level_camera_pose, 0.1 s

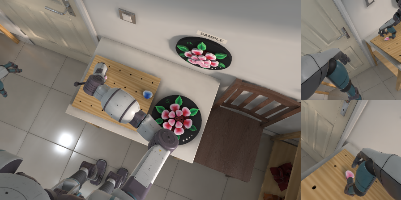R -279 1365 462, -1 100 1, 17 -1 99, 22, tips 25 28 134, 25 88 136, 9 54 92. L -701 1176 370, 0 100 1, -36 1 -93, 119, tips 22 14 152, 30 -130 154, 6 -130 154. Base. Camera 1412, 0 97 23, 100 0 0
R430841365499600501517499599022t500500500i500500500m500500500 L325794342500600501464501407119t500500500i500500500m500500500 B500500500

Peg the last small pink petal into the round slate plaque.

R430842365499600501517499599023i500499500
